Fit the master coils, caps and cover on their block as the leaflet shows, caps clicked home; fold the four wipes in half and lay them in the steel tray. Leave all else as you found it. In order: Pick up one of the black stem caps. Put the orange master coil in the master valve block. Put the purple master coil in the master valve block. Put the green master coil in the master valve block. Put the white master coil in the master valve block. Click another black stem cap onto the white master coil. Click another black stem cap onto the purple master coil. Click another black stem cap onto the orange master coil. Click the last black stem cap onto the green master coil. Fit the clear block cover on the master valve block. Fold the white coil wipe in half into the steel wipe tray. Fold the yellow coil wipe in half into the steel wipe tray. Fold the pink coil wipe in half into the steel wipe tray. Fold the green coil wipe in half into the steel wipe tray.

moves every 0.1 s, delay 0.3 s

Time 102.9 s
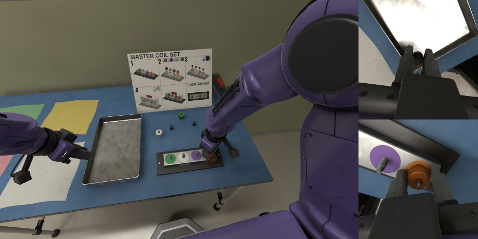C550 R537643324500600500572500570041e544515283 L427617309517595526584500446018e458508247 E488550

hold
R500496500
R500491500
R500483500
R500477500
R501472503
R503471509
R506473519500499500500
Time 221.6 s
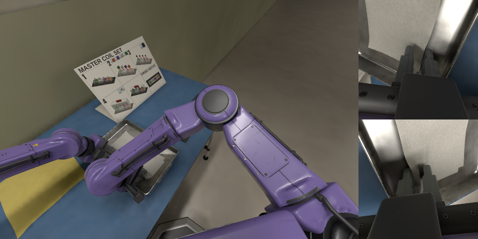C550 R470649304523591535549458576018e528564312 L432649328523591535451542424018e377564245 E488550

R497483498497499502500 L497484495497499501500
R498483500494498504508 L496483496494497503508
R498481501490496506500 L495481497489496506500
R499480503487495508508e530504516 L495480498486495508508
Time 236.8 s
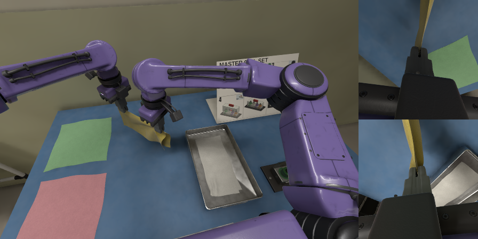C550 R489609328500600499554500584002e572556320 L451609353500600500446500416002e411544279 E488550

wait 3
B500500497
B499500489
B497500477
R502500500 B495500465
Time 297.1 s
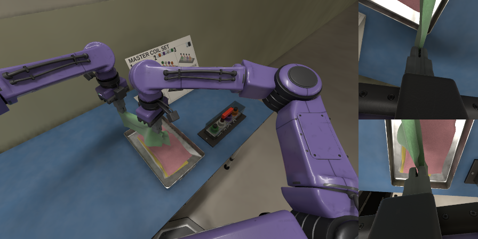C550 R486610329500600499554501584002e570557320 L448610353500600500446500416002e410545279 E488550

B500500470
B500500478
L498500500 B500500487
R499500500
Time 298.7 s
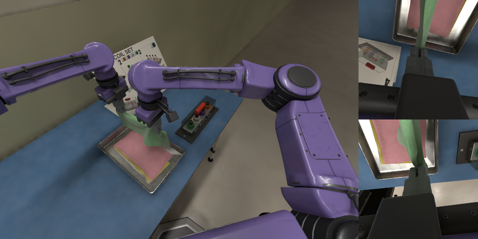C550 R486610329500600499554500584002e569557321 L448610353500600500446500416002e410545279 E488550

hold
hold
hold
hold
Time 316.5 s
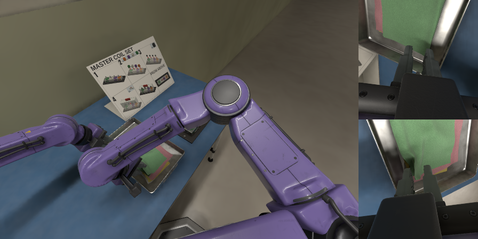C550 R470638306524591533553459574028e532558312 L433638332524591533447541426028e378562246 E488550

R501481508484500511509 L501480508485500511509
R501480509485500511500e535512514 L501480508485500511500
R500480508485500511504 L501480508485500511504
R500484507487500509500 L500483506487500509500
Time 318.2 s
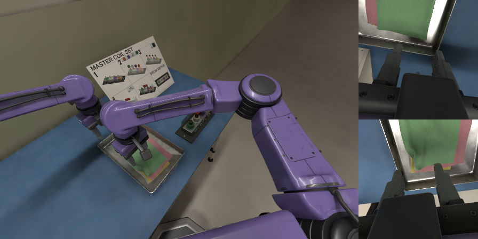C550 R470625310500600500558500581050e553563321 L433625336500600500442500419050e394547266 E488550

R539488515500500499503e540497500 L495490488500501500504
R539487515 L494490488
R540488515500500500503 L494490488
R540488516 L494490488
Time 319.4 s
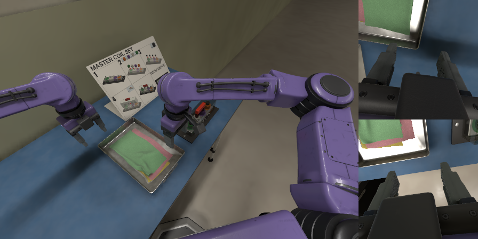C550 R506614324499600500558500581069e590561317 L428615325501600500441501419067e387545253 E488550

R539487515500500499504e529502483 L494490487499500500503
R540488516e528502482 L494490487
R539489515e526502482 L495491488
R533490513e521503485 L495492490
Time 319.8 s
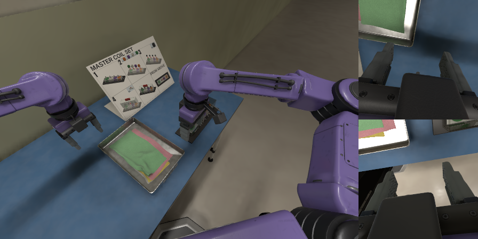C550 R519610329499600500558500581075e601561312 L426612321500600501441500419076e385545249 E488550

R525493509 L497494493
R515496506 L498496495
hold
hold
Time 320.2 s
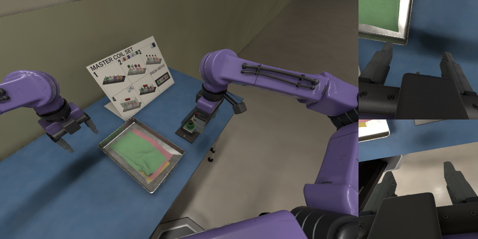C550 R531606334499600500558501581079e610562306 L424609317500600500441500419079e383545245 E488550

hold
hold
L500500500
hold
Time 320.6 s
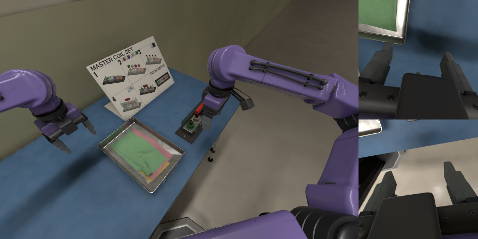C550 R535605336500600500558500581079e612562305 L424608316500600500441500419079e383545243 E488550

hold
hold
hold
L500500500
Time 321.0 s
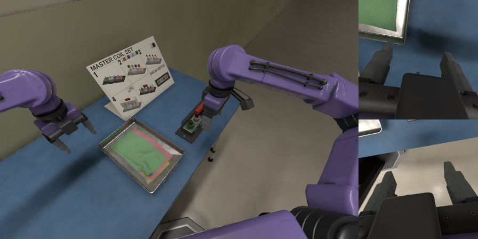C550 R535605336500600500558500581079e612562305 L424608316500600500441500419079e383545243 E488550

hold
hold
hold
hold
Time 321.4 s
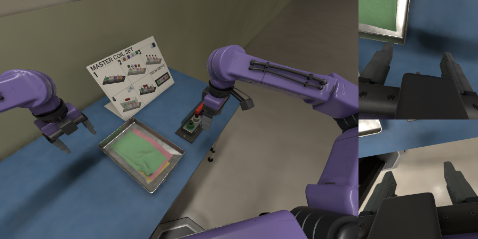C550 R535605336500600500558500581079e612562305 L424608316500600500441500419079e383545243 E488550

done
